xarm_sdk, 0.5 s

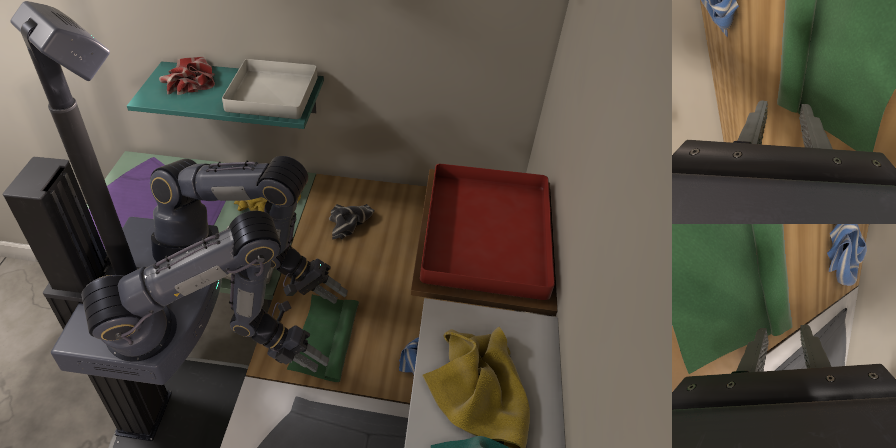R 464 -65 795, 77 -4 -63, 63 -3 78, 38. L 477 161 795, 78 -5 -63, -63 4 -78, 38. Base. Camera 681 -927 2154, -13 70 -70, 99 16 -2
right.set_servo_cartesian([464.1, -64.9, 794.9, 129.2, 0.1, 86.8])
right.set_gripper_position(290)
left.set_servo_cartesian([477.0, 160.5, 795.4, -129.0, 0.1, -93.4])
left.set_gripper_position(291)
base.move(0.0, 0.0, 0.0)

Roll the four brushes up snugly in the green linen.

right.set_servo_cartesian([471.1, -50.4, 807.2, 147.7, 0.4, 86.8])
right.set_gripper_position(383)
left.set_servo_cartesian([481.4, 144.1, 808.2, -147.7, -0.1, -93.5])
left.set_gripper_position(383)
